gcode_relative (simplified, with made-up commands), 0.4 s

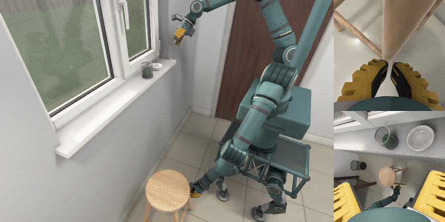R 591 138 1069, 29 58 -76, 43 -79 -44, 87. L 281 400 238, 39 29 -87, 67 -74 6, 8. Camera 62 1020 1336, 45 -68 -58, -83 -55 0

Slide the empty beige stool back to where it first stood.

T2 G91 G1 X4.9 Y5.8 Z0.9 A0.0 B0.0 C0.0 S7.9
